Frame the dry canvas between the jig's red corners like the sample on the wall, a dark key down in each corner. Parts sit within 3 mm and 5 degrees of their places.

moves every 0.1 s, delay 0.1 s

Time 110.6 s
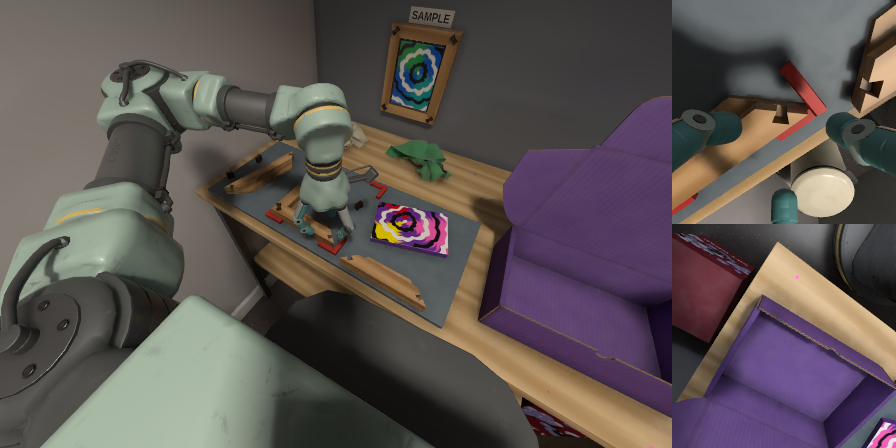C550 R620546243500600500413500549142t500418647i571541647m429541647e610491174 L494598328500600502568501427059t500537647i532481647m468482646e424539344 E529550

L536499472500549500500
L536499472500550500500
L536499472500550500500
L536499473499550501500
L536499473499549500500
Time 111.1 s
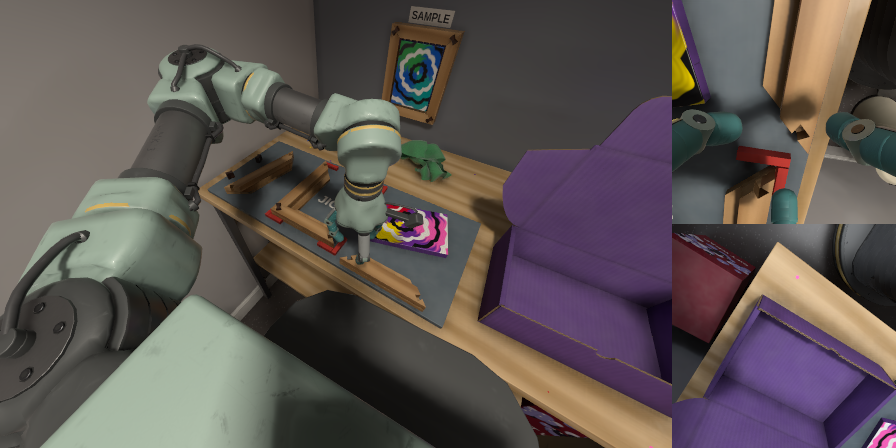C550 R620546243500600500413500549142t500418647i571541647m429541647e610491174 L509598317500600501502501400059t500537647i532481647m467482646e445535348 E529550

L536499473499549500500
L530503477500541500500
L520510484500529500500
L510512492500515500500
L503509496
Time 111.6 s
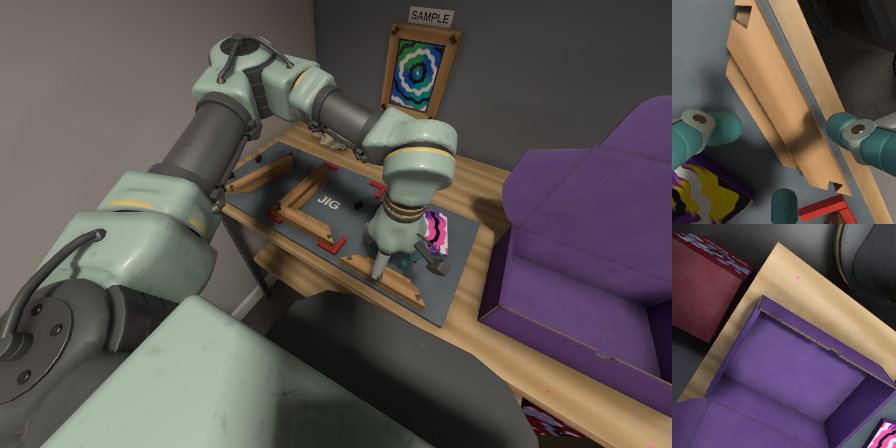C550 R620546243500600500413500549142t500418647i571541647m429541647e610491174 L522600308499600501446500416059t500537647i532481647m467482646e464532347 E529550

hold
hold
hold
hold
L498507500
L497514501
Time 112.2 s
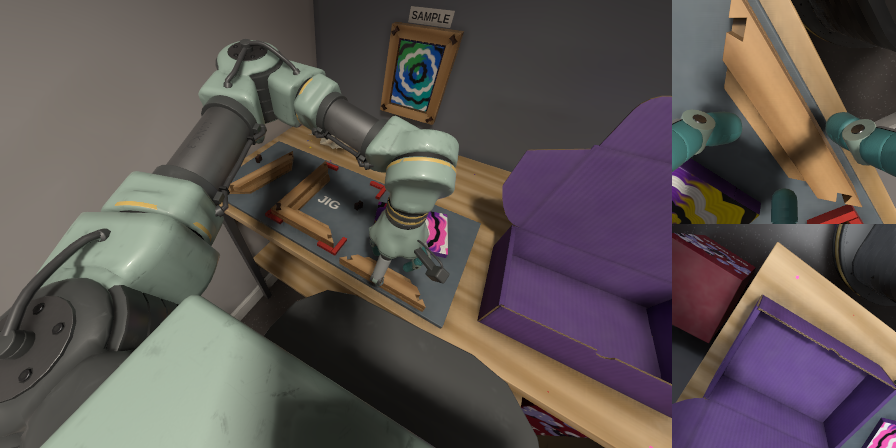C550 R620546243500600500413500549142t500418647i571541647m429541647e610491174 L523602307500600500444500417059t500537647i532481647m467482646e466533347 E529550

L497521501
L498521501t500495500i496502500m503502500
L498516500t500488500i490506500m510505500
Lt500488500i490506500m510505500
Li490506500m510505500
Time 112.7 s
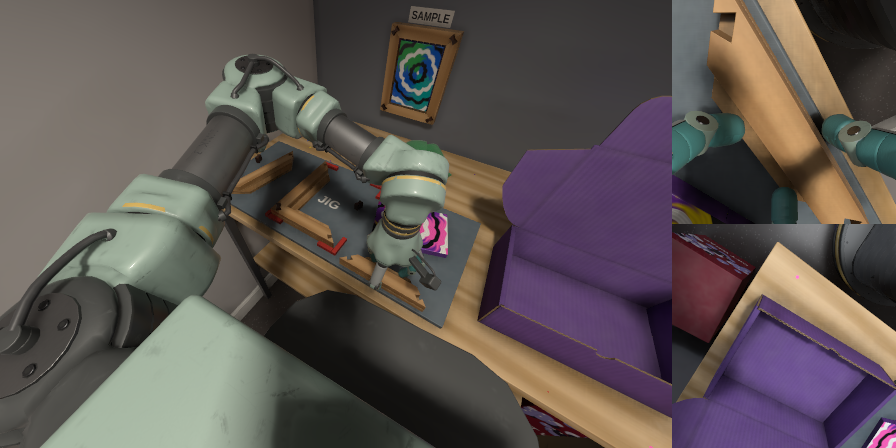C550 R620546243500600500413500549142t500418647i571541647m429541647e610491174 L522609307500600500444500417051t500532647i529483647m470483646e466538347 E529550

L499500499t500499499i499501499m500501499
Lt500495497i496504497m502503498
Lt500494497m502504498
Lt500492498i495506498m505505498
L499497500
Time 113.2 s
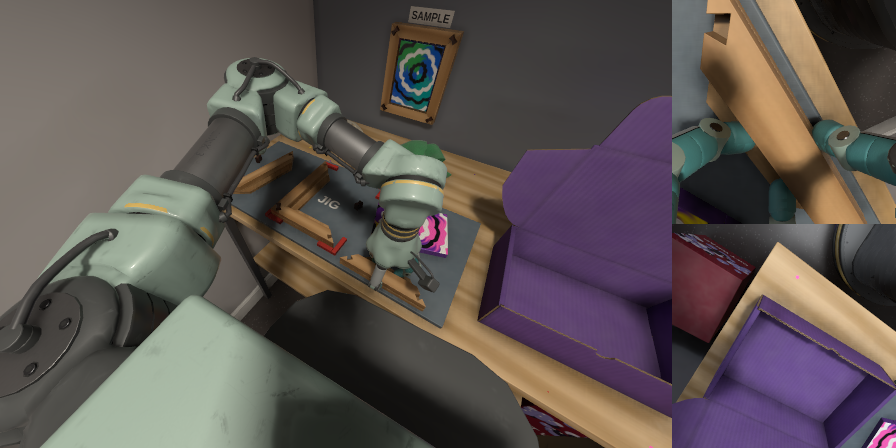C550 R620546243500600500413500549142t500418647i571541647m429541647e610491174 L522610307500600500444500417039t500528646i523486646m477485646e466539347 E529550

L499491500m504505498
L499482500m503505499
L498468500500499499500
L497460503500496499500
L495464514500483500500
